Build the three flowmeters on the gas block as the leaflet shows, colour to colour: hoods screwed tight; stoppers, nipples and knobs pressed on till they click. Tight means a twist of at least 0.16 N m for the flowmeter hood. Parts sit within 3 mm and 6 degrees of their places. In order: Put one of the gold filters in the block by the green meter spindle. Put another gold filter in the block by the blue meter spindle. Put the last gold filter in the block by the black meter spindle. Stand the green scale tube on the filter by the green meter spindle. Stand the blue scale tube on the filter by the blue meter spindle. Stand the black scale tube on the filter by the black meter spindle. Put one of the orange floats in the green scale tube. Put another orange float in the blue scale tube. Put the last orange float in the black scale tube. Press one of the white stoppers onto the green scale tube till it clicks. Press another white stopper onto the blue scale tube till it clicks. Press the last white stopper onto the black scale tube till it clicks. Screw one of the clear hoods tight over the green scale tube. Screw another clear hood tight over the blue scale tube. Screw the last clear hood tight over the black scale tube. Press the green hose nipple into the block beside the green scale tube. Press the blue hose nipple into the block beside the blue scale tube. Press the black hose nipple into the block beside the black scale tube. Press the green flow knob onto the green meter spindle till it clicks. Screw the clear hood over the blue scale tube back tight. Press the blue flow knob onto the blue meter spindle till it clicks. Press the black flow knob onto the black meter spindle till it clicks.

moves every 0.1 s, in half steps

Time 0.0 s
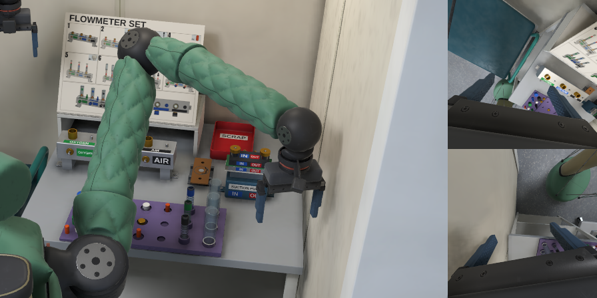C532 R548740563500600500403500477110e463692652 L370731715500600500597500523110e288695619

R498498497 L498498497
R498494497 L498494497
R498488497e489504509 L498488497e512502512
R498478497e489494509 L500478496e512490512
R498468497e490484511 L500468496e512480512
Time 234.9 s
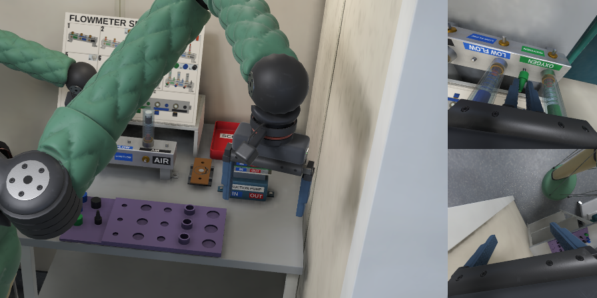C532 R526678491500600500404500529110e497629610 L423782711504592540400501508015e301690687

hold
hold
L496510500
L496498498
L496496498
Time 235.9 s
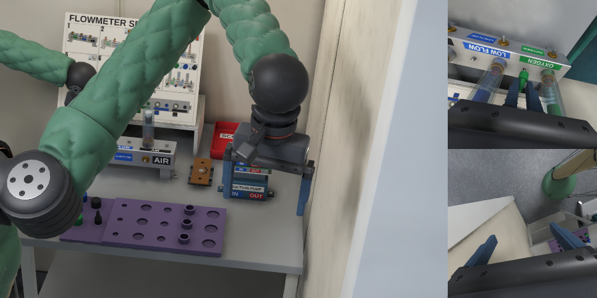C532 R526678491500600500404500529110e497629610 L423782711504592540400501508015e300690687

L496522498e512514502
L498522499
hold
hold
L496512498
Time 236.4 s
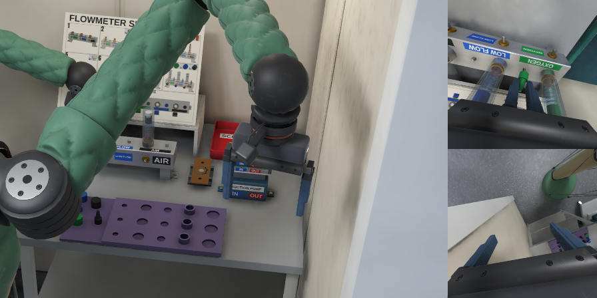C532 R526678491500600500404500528110e497630611 L423782711504592539400501508015e301690687

L497500496
L497490496
L497482496
L497480496
L497484496
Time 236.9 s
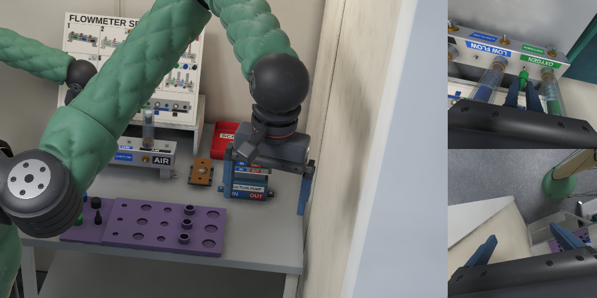C532 R527678492500600500404500529110e497629610 L423780711504592540400501508015e300688687

hold
hold
hold
L498498499
hold
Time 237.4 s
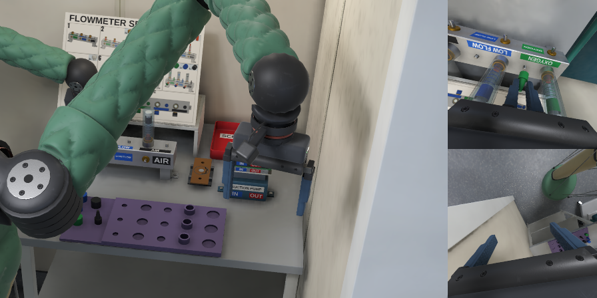C532 R526678491500600500404500529110e497629610 L423779711504592540400501508015e300688687

L497496494504500497500
L495498488507500495500
L495500484513500493500
L496500482516498491500
L497500480516498491500
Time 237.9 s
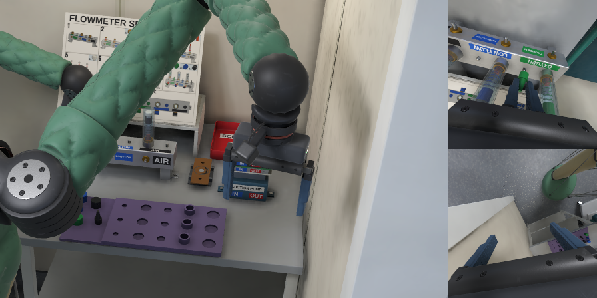C532 R526678491500600500404500529110e497629610 L422779709507589546400504508015e299689687

L496502482516500493500
L496502486513500493500
L495500493507500495500
L496498495
hold
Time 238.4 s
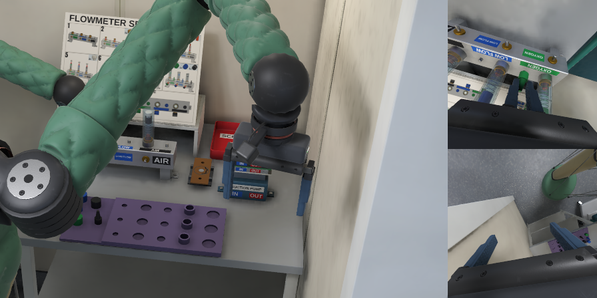C532 R526678491500600500404500529110e497629610 L422780706512583555401509508015e297690687

hold
hold
L498498512e506502501
L499500527e511504501
L499504527e508508502
L499506515
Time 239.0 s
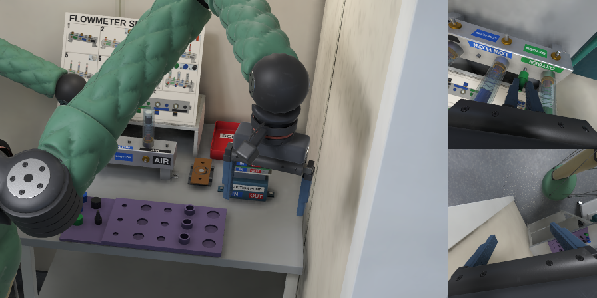C532 R526678491500600500404500529110e497629610 L422781710512583555401509508015e297690687

L499506506
L497508501
L498508499
L498506499
L496502498
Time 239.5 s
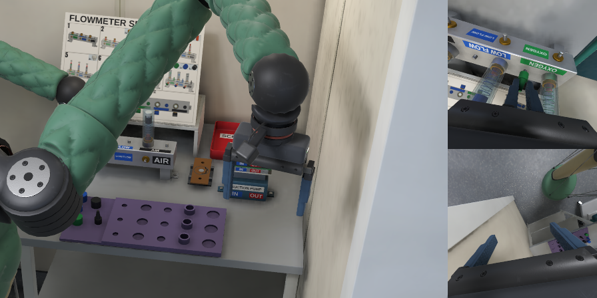C532 R526678491500600500404500529110e498628610 L422784711512583555401509508015e298692687

hold
hold
hold
L498504499
L498512499
L498516499
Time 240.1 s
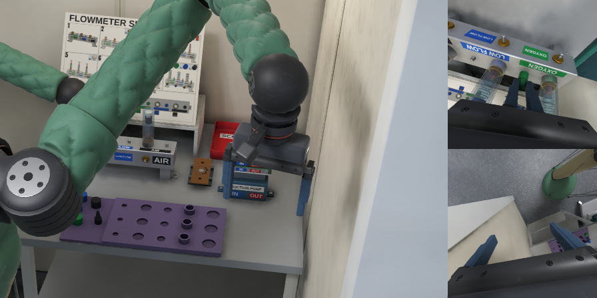C532 R526678491500600500404500529110e497628610 L422785711512583555401509508015e298693687

L499514497
L497520496
L496526498
L496528498
hold
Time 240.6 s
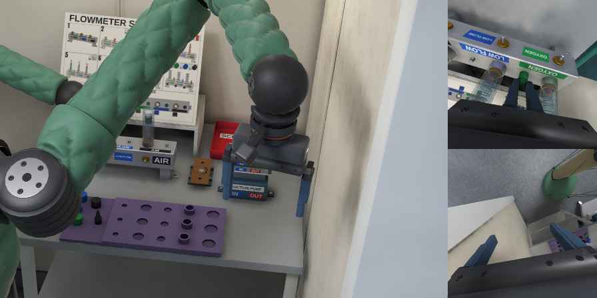C532 R526678491500600500404500529110e497629611 L422786711513581557401510508015e298694687

hold
L496532498
L496534498
L496534498
hold
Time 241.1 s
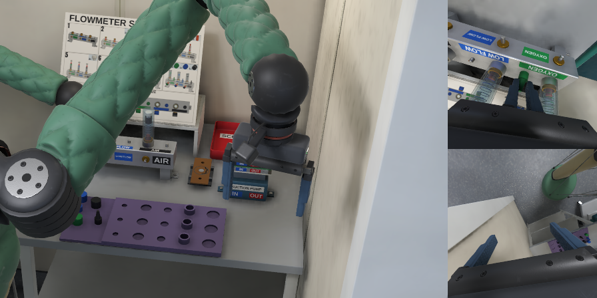C532 R526678491500600500404500529110e497629611 L422786711513581557401510508015e299694687

hold
L498520499
L498508499496500500500
L496502498
L496500498498500499511
L496498498
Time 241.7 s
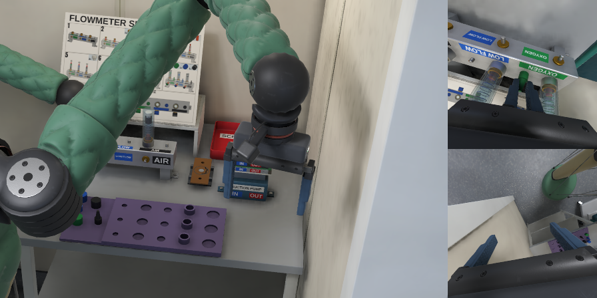C532 R527678492500600500404500529110e497629611 L422786711513582555401510508015e298694687

hold
hold
L497494496
L496480486
L493466471
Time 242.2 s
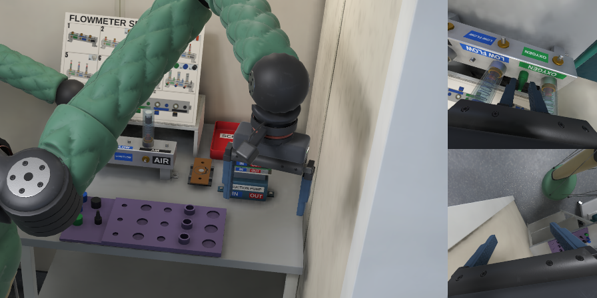C532 R526678491500600500404500529110e497628610 L422786711513582555401510508026e297693687

L492466443501500503500e512480500
L493478417503502504500e518484501
L497502402502504505500e530502503
L499520397502506505500e534516505
L502530401502506505500e540524506
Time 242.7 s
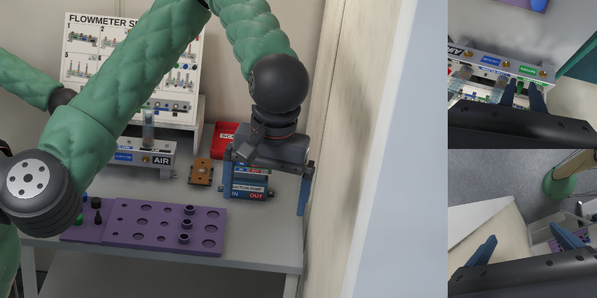C532 R526678491500600500404500529110e497629610 L421782689512582556401507511026e301690687

L499534402502504505500e547528505
L500530400502504505500e554526505
L499532402502504505500
L500534409502504505500
L498536424503504504500
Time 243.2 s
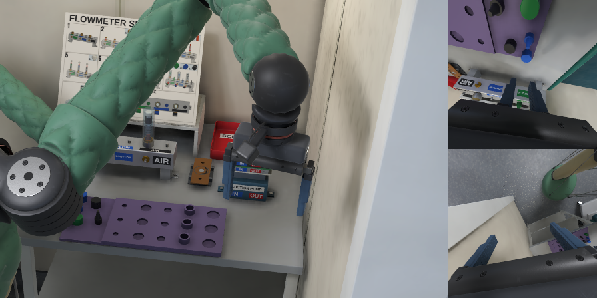C532 R526678491500600500404500529110e497628610 L422791664510581557401501515026e315697688

L499532447501504503500
L499528472
L497516489
hold
hold
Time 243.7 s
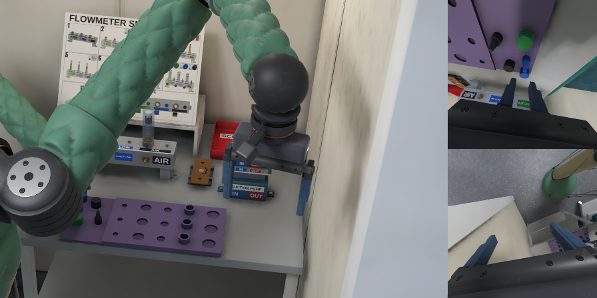C532 R526678491500600500404500529110e497628611 L422798656510581557401500517026e320702688

hold
L499512497
L498528499
L496538498
L496538498
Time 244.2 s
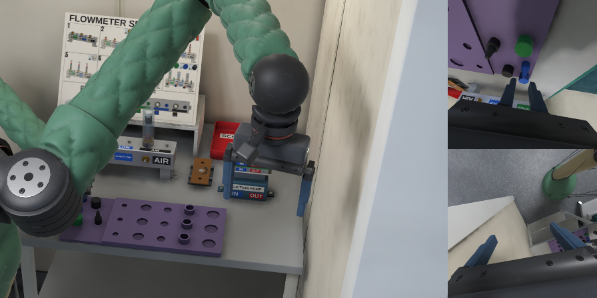C532 R526678491500600500404500529110e497629610 L422803656510581557401500517026e321706688

L498532499
L498522499
L498510499
hold
hold
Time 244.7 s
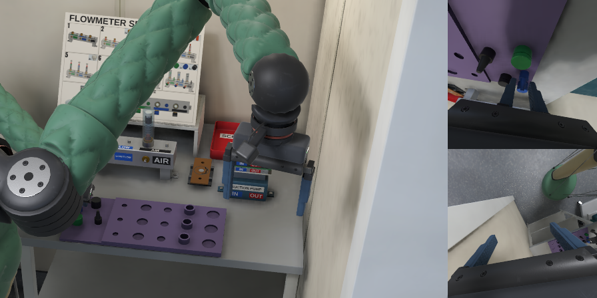C532 R526678491500600500404500529110e497628610 L422809656510581557401500517026e322710687

L496496498500500500474
hold
hold
hold
hold
hold
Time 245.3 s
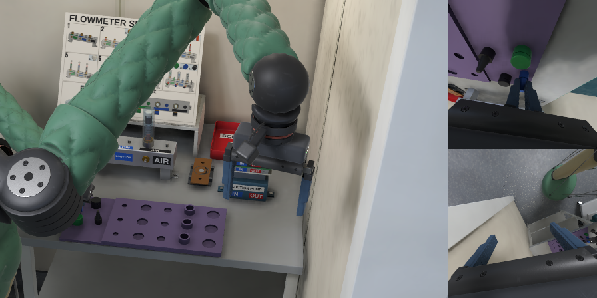C532 R526678491500600500404500529110e497628610 L422808656510581557401500517012e322710687

L501476503e502484501
L508454511e501464503
L522440535500498500500
L537436561500496500500
L544440577500494500500
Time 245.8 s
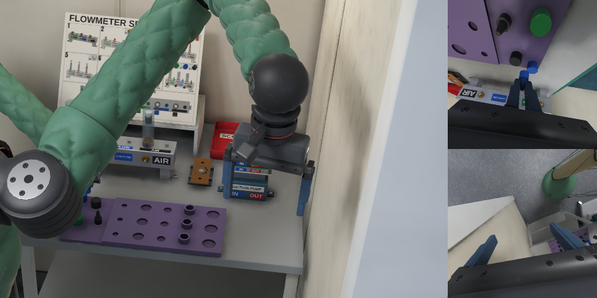C532 R526678491500600500404500529110e497629610 L428796666508581557401500515012e322701688

L548444583501494498500
L551448582501496498500
L550448584501496498500
L550446584500496500500
L545450580500496500500e530478496
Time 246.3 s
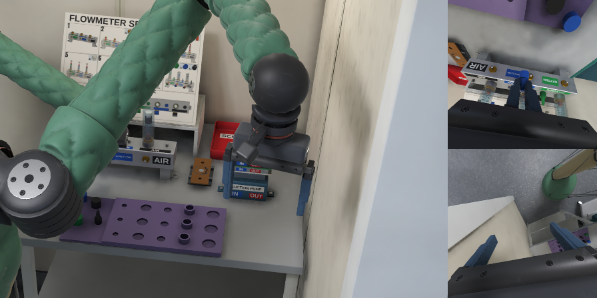C532 R526678491500600500404500529110e497629610 L442783688506582557401500510012e324693687

L544456579501496498500
L539468570501496498500
L527488556
L512504536
L500508516
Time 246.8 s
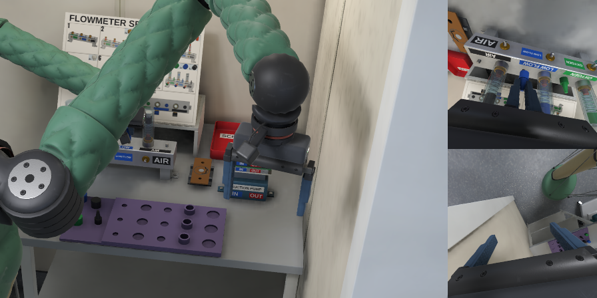C532 R526678491500600500404500529110e497629610 L450779703505582558400500508012e329691687

hold
hold
hold
L499498497
hold
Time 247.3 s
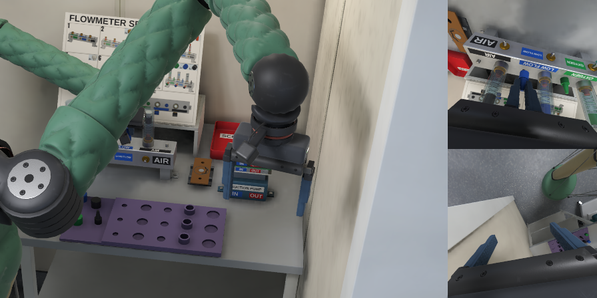C532 R526678491500600500404500529110e497629610 L450780703505582558400500508012e329691687

hold
L498498499
hold
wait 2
L499498511
L498502524
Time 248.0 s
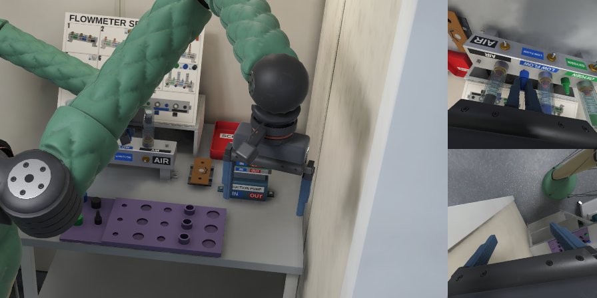C532 R526678491500600500404500529110e497629610 L450780704505581558400500508012e329691687

L498504524
L498504517
L498506508
L499506502
L499506497
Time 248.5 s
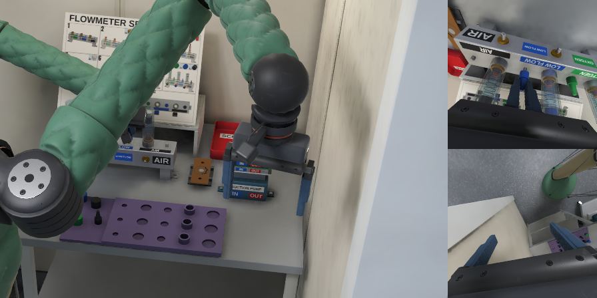C532 R526678491500600500404500529110e497629610 L450782708505582558400500508011e329693687

L497506496
L496504498
hold
hold
hold
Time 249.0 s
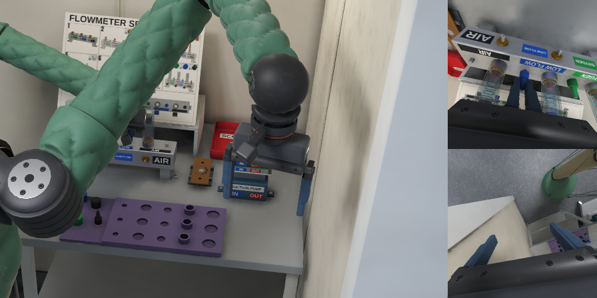C532 R526678491500600500404500529110e497629610 L450783708505581558400500508011e329694687

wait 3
L496494498
hold
L496496498
hold
hold
L496504498
L496512498
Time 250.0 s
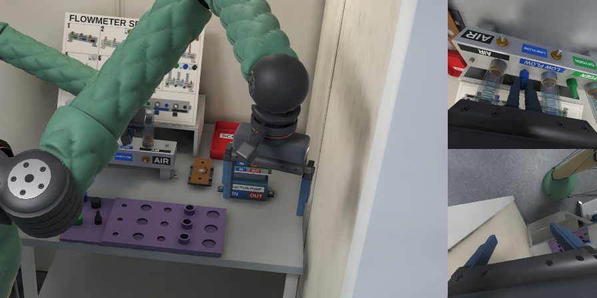C532 R526678491500600500404500529110e497629610 L450784708505581558400500508012e329694687

L496516498e514514499
L496518498
L496524498
L496530498
L496532498
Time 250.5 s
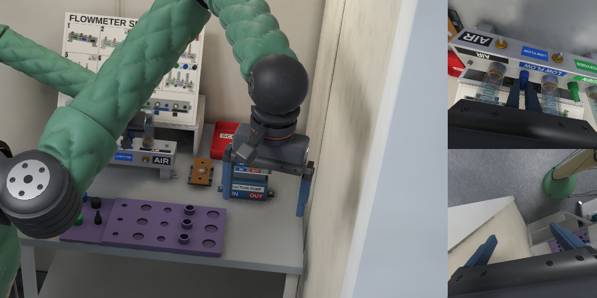C532 R526678491500600500404500529110e497629610 L450785708505580559400501508011e330695687

hold
hold
L496518498
L496508498
L496502498
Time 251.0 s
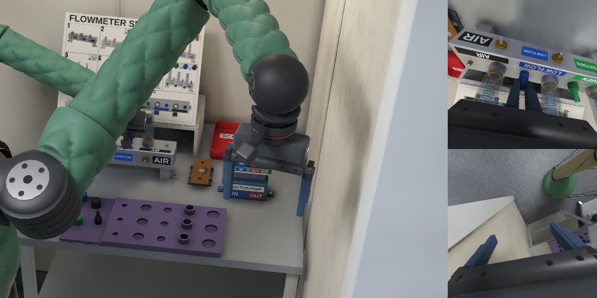C532 R526678492500600500404500528110e497630611 L450785708505581558400500508011e330695687

L496498498497500501515
hold
hold
hold
L496494495
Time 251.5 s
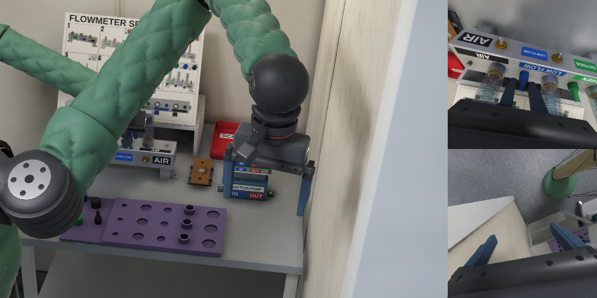C532 R526678491500600500404500529110e497629610 L450786708505582558400500508026e330695687

L496480486
L495466472
L490466444500502500500
L484474416500504500500e505486498
L480494403500506500500
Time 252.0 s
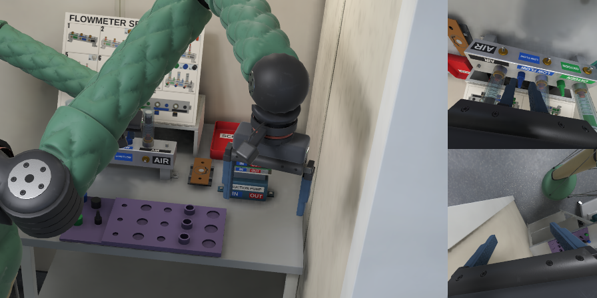C532 R526678491500600500404500529110e497629610 L449780700505582557400500509026e328690687

L479514402500508500500
L476526402500508500500
L476526402500508500500
L476526402500508500500e516518500
L477526401500508500500
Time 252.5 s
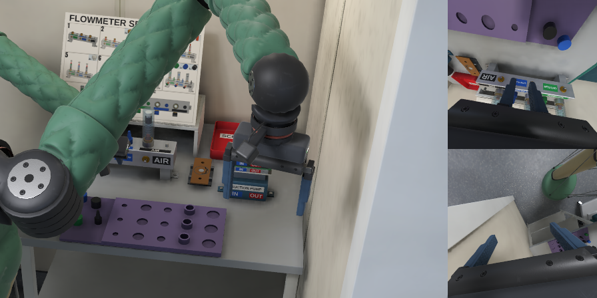C532 R526678491500600500404500529110e497629610 L443785671510581557401500517026e330693687

L477526401500508500500
L478528403500508500500
L479528413500508500500
L481530426500506500500
L486530451
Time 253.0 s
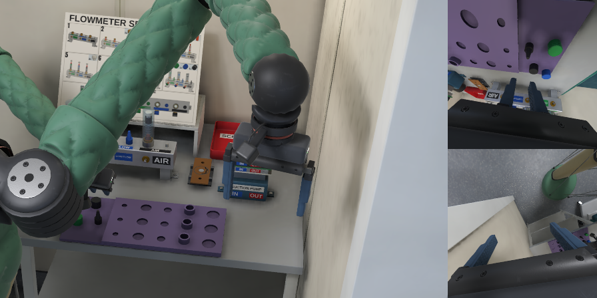C532 R526678491500600500404500529110e497629610 L437793648514581557403500524026e337701686

L491526470500502500500
L495514488
hold
L498498499
hold
L498500499
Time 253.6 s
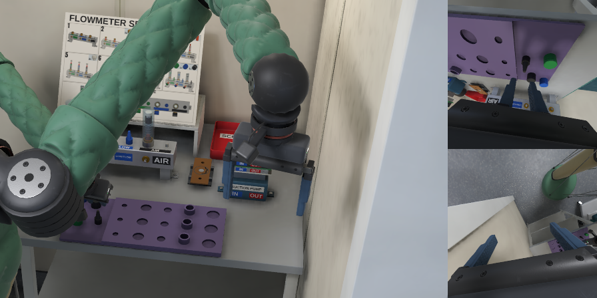C532 R526678491500600500404500529110e497629610 L437798644515581557403500525026e338704685

L498512499
L498526499
L498536499
L498540499
L496532498
